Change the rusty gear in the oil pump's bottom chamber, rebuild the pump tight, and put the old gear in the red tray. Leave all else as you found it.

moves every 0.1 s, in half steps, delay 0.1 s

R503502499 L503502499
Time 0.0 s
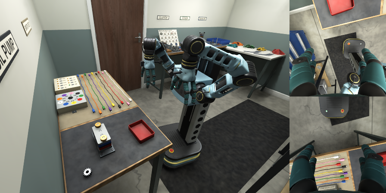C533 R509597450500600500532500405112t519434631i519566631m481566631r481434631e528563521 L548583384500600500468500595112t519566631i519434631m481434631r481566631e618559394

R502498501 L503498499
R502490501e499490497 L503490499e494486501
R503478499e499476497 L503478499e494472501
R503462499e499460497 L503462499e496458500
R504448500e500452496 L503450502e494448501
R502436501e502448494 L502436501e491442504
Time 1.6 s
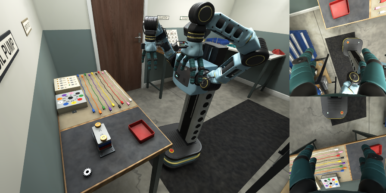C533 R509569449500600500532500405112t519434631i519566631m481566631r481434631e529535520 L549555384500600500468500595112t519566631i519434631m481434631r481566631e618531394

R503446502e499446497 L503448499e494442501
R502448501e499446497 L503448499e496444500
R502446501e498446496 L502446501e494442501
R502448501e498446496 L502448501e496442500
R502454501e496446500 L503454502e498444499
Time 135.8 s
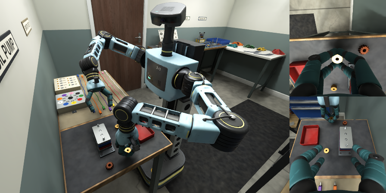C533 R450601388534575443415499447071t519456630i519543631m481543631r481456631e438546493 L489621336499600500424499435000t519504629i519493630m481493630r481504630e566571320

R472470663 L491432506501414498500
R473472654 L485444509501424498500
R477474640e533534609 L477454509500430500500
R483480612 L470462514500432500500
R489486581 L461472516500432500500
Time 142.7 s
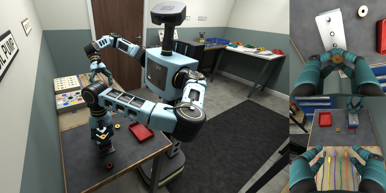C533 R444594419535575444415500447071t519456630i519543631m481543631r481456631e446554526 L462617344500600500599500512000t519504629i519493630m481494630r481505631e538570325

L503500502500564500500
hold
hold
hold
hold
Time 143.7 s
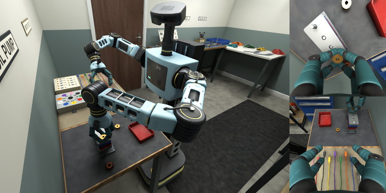C533 R444594419535575444415500447071t519456630i519543631m481543631r481456631e446554526 L462617344500600500600500509000t519508630i519493630m481492630r481506630e538570325

L503500502500348500500t499507502i500491502m500493501r500510501
L502500501500342500500t500503501i500493501m500495501r500507501
L502500501500340500500i500498500m500498500r500502500
L503500502500338500500
L503500502499338502500i500501500r500499500
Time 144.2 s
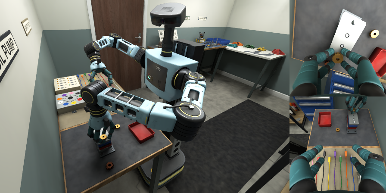C533 R444594419535575444415500447071t519456630i519543631m481543631r481456631e446554526 L462617344501600500540500592014t518514631i519484631m481485631r481515631e538569325

L503502502499338502500
L504502500499340502500
L504502500500340500500m500500501e487498506
L504500500500340500500
L503500502500338500500
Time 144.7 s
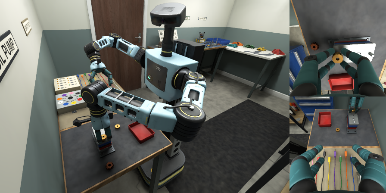C533 R444594419535575444415500447071t519456630i519543631m481543631r481456631e446554526 L462617344500600500436500577013t518515631i519485631m481485631r481515631e538568325

L503500502499338502500
L503502502499340502500
L503502502500340500500
L503502502500340500500
L503500502500338500500e480498509
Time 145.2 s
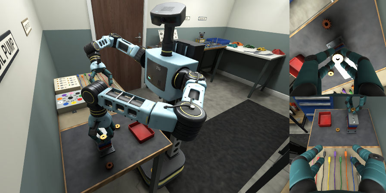C533 R444594419535575444415500447071t519456630i519543631m481543631r481456631e446554526 L462617344500600500406500467013t518515631i519485631m481485631r481515631e538569325

L503500502500338500500
L503500499500338500500
L503500499500340500500
L503500499500340500500
L503502502500340500500
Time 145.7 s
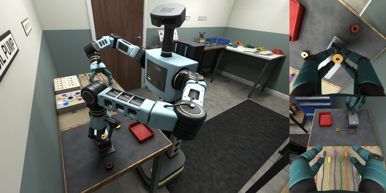C533 R444594419535575444415500447071t519456630i519543631m481543631r481456631e446555526 L462617344500600500477500403013t518515631i519485631m481485631r481515631e538568325

L503502502500340500500
L503502502500340500500e487496506
L503500502500346500500
L503500502500388500500
L503502502500436500500
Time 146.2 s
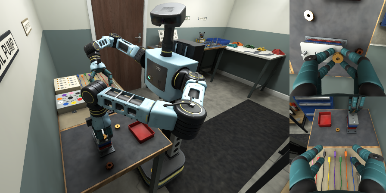C533 R444594419535575444415500447071t519456630i519543631m481543631r481456631e446554526 L462617344500600500572500431013t518515631i519485631m481485631r481515631e538567325

hold
hold
hold
L504500500
Lt500494500i500505500m500506500r500495500
hold
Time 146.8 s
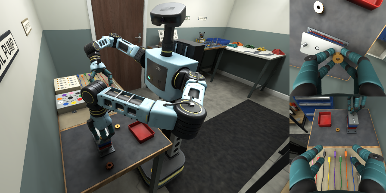C533 R444594419535575444415500447071t519456630i519543631m481543631r481456631e446554526 L462617344500600500580500439009t518512631i519487631m481487632r481513631e538567325

Lt500494500i500505500m500506500r500495500
Lt500494500i500505500m500506500r500495500
L503502502500502500500i500505500m500506500r500495500
L503502502500504500500i500505500r500494500
L503502502500514500500t500495498i500505498m500507497r500495498
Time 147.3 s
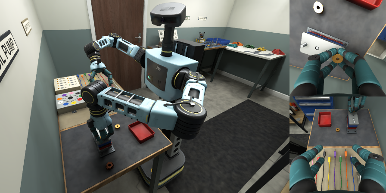C533 R444594419535575444415500447071t519456630i519543631m481543631r481456631e446554526 L462617344500600500579500438000t519507632i519492632m481492632r481508632e538567325

L503502502500556500500t500489495i500514493m500516492r500485493
L503502502500600500500t500484492i500521489m500522488r500479489
L503500502502636501500t500483491i500524486m500525485r500476486
L503500502502652501500
L503500502500658500500
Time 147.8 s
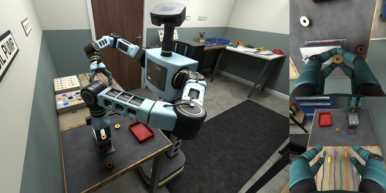C533 R444594419535575444415500447071t519456630i519543631m481543631r481456631e446554526 L462617344500600500527500404000t519504631i519493631m481496631r481506631e538567325

L503500502500660500500
L504500500499662502500
L504500500500662500500
L504500500500662500500r500479487e487500506
L504500500500660500500
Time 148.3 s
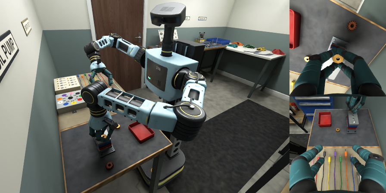C533 R444594419535575444415500447071t519456630i519543631m481543631r481456631e446554526 L462617345500600500426500433000t520504631i519493631m481498630r481504630e538568325

L503500499500660500500
L502500501500662500500
L502500501500662500500
L502500501502662501500
L502500501502662501500
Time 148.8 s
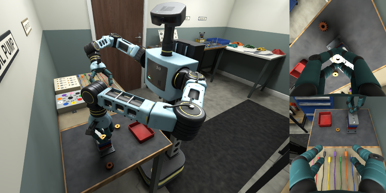C533 R444594419535575444415500447071t519456630i519543631m481543631r481456631e446554526 L462617344501600500407501536000t520503631i519493631m481498630r481504630e538569325

L502500501502660501500
L503500502500660500500
L503500502500660500500
L503500502500662500500e487500506
L503500502502662501500
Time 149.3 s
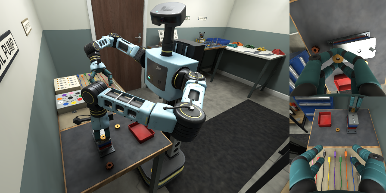C533 R444594419535575444415500447071t519456630i519543631m481543631r481456631e446554526 L462617344500600500501500600000t520503631i519493631m481498630r481504630e538569325

L503500502502662501500
L502500504500662500500
L502500504500662500500
L502500504500662500500
L503500502500662500500
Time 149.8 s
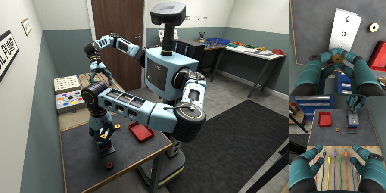C533 R444594419535575444415500447071t519456630i519543631m481543631r481456631e446554526 L462617344500600500585500553000t520503631i519493631m481498630r481504630e538569325

L503500502500652500500
L503500502500612500500
L503500502500564500500
hold
hold
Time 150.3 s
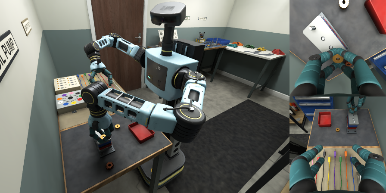C533 R444594419535575444415500447071t519456630i519543631m481543631r481456631e446554526 L462617344500600500599500485000t520503631i519493631m481498630r481504630e538570325

hold
hold
L505500503500494500500m500520487
L505500503500482500500t499491495i500517491m500513492r500486492
L505500503500442500500t499502499i500503497m500499498r500500498
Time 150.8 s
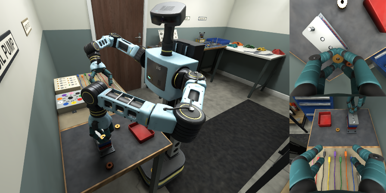C533 R444594419535575444415500447071t519456630i519543631m481543631r481456631e446554526 L462617344500600500599500487000t520504631i519493631m481498630r481504630e538570325

L505500503500398500500t499510500i500494500m500489501r500509501e483496508
L503500502500364500500t499510500i500492500m500488501r500512501
L503498502500346500500t499509501i500492501m500487502r500514503
L503498502500340500500i500493501r500511502
L503500502500340500500t500501500i500498500m500498500r500504500
